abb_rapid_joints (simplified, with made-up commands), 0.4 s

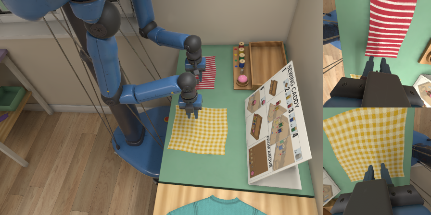R joints -5 -18 124 0 -103 97, 326 -192 69, 5 1 -100, -100 2 -5, 22. L joints -38 -8 115 -2 -105 126, 329 34 68, 5 1 -100, 100 -2 5, 22. Torso joints 693. Base. Camera 431 -854 1026, -21 58 -79, 98 15 -15
T_ROB_R: MoveAbsJ [-5.4,-18.5,124.3,0.1,-103.0,96.8], v10, fine, tool0;
T_ROB_R: g_MoveTo 22.3;
T_ROB_L: MoveAbsJ [-37.6,-7.8,115.0,-2.2,-105.3,125.6], v10, fine, tool0;
T_ROB_L: g_MoveTo 21.9;
Set_torso [693.0];
Set_base [0.0,0.0,0.0];

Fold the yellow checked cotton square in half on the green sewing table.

T_ROB_R: MoveAbsJ [16.6,-15.6,121.6,0.8,-102.2,75.6], v300, fine, tool0;
T_ROB_L: MoveAbsJ [-48.7,3.3,102.4,-3.3,-103.2,135.6], v300, fine, tool0;
Set_base [0.1,0.0,0.0];
